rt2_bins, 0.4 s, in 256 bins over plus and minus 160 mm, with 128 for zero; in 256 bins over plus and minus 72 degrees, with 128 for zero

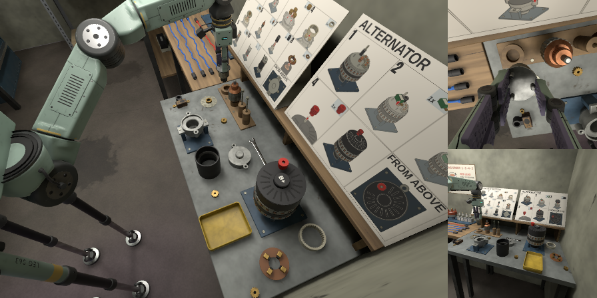R 806 304 160, 0 0 -100, -18 -98 0, 32. Base. Camera 562 -398 679, 17 54 -82, 93 -35 -4

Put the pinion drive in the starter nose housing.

0 106 110 142 128 128 99 207 128 128 128
